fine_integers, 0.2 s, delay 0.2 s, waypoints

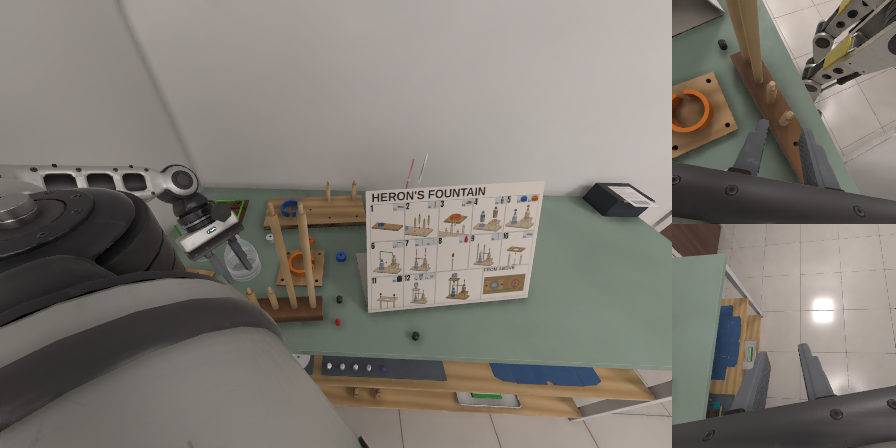R 338 -446 403, 47 -33 -82, -57 -82 0, 31. L 164 421 145, 6 -53 -85, -99 -11 -1, 34. Base. Head 45 43. Camera 98 58 572, 51 51 -69, 71 -71 0
33783,-44580,40292,27050,-8499,8514,3150,16411,42084,14474,20169,-18116,5892,3370,0,0,0,7851,7580

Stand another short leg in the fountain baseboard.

33801,-44596,40273,27009,-8615,8486,3150,15896,41500,13669,19570,-18562,5615,3370,0,0,4,7827,7585
